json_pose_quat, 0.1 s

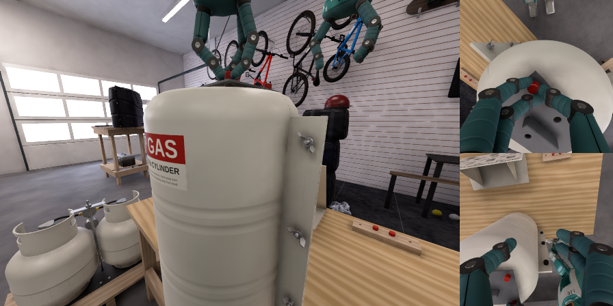R 542 -328 1200, 0 0 -100, -84 -54 -1, 59, tips 0 -39 146, 12 37 147, -12 38 147. L 475 -57 1140, 2 -6 -100, 19 98 -6, 0, tips 0 10 144, 12 -14 146, -12 7 141. Base. Head -10 12. Camera 198 -15 1062, 96 -16 -21, -17 -99 0
{"right": {"position": [0.542, -0.328, 1.200], "rotation": [0.003, -0.879, 0.477, -0.001], "gripper": 0.059, "thumb": [0.000, -0.039, 0.146], "index": [0.012, 0.037, 0.147], "middle": [-0.012, 0.038, 0.147]}, "left": {"position": [0.475, -0.057, 1.140], "rotation": [0.015, 0.096, 0.995, -0.030], "gripper": 0.000, "thumb": [0.000, 0.010, 0.144], "index": [0.012, -0.014, 0.146], "middle": [-0.012, 0.007, 0.141]}, "base": [0.000, 0.000, 0.000], "head": [-0.169, 0.216]}

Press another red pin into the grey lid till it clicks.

{"right": {"position": [0.542, -0.328, 1.201], "rotation": [0.003, -0.879, 0.477, -0.002], "gripper": 0.060, "index": [0.012, 0.038, 0.147]}, "left": {"position": [0.475, -0.058, 1.138], "rotation": [0.015, 0.097, 0.995, -0.027], "thumb": [0.000, 0.011, 0.144], "index": [0.012, -0.015, 0.146], "middle": [-0.012, 0.006, 0.141]}, "head": [-0.167, 0.216]}
